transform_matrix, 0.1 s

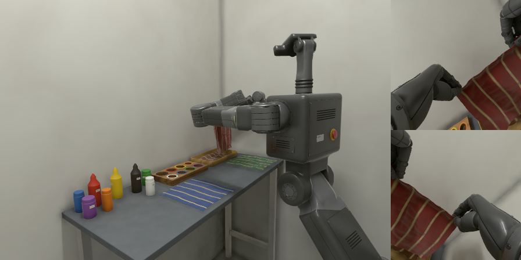R 638 -220 295, 45 21 -87, 79 36 50, 0, tips 10 49 120, 18 54 125, 3 56 126, -13 48 122, -27 51 109. L 585 -35 297, 49 6 -87, -86 -12 -50, 0, tips 16 -43 125, 22 -51 126, 3 -46 124, -13 -47 121, -28 -49 109. Base. Camera -517 912 448, 80 -58 -16, -59 -81 -3
right matrix: -0.414 0.792 0.448 0.638 0.910 0.356 0.210 -0.220 0.007 0.495 -0.869 0.295; gripper: 0.000; thumb: 0.010 0.049 0.120; index: 0.018 0.054 0.125; middle: 0.003 0.056 0.126; ring: -0.013 0.048 0.122; little: -0.027 0.051 0.109
left matrix: 0.133 -0.859 0.494 0.585 -0.991 -0.117 0.065 -0.035 0.002 -0.498 -0.867 0.297; gripper: 0.000; thumb: 0.016 -0.043 0.125; index: 0.022 -0.051 0.126; middle: 0.003 -0.046 0.124; ring: -0.013 -0.047 0.121; little: -0.028 -0.049 0.109
base: 0.000 0.000 0.000

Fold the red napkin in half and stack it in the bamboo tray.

right matrix: -0.410 0.793 0.450 0.636 0.912 0.354 0.208 -0.220 0.006 0.496 -0.868 0.295; thumb: 0.018 0.070 0.109; index: 0.019 0.036 0.117; middle: 0.005 0.045 0.121; ring: -0.013 0.049 0.122
left matrix: 0.136 -0.859 0.493 0.588 -0.991 -0.118 0.067 -0.031 0.000 -0.498 -0.867 0.296; thumb: 0.020 -0.076 0.106; index: 0.019 -0.030 0.115; middle: 0.004 -0.040 0.121; little: -0.027 -0.050 0.109
